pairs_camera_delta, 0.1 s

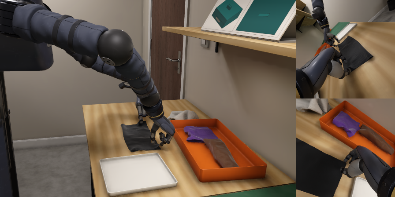R 40 174 1150, -31 86 41, 94 20 29, 10, tips 15 29 124, 15 65 125, 7 43 74, -10 40 66, -21 39 60. L -34 106 1372, 1 100 3, -11 -3 99, 10, tips 15 -29 125, 15 -65 125, 7 -44 74, -10 -40 66, -21 -39 60. Base. Camera 520, 2 -96 -28

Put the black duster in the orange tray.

R: position x=+1 y=+0 z=-1 rotation rx=+0.0 ry=-0.3 rz=-0.6 thumb thumb_x=+0 thumb_y=+0 thumb_z=+0 index index_x=+0 index_y=+0 index_z=+0 middle middle_x=+0 middle_y=+0 middle_z=+0 ring ring_x=+0 ring_y=+0 ring_z=-1 little little_x=+0 little_y=+0 little_z=+0 | L: position x=+2 y=-2 z=+4 grip=-1 thumb thumb_x=+0 thumb_y=+0 thumb_z=+0 index index_x=+0 index_y=+0 index_z=+0 middle middle_x=+0 middle_y=+0 middle_z=+0 ring ring_x=+0 ring_y=+0 ring_z=-1 little little_x=+0 little_y=+0 little_z=+0 | base forward=+0 left=+0 turn_left=+0.0
